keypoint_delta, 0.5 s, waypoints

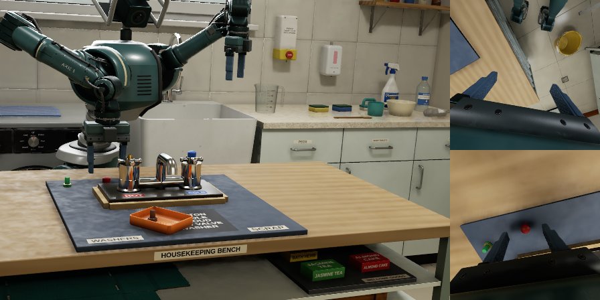R -287 408 1655, 0 100 0, 93 0 36, 69. L 42 181 2054, 0 100 0, 31 0 95, 110. Base. Camera 458, 1 20 98, 100 -6 0

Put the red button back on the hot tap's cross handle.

R501508500498499499498501501 L500500500 B500500500
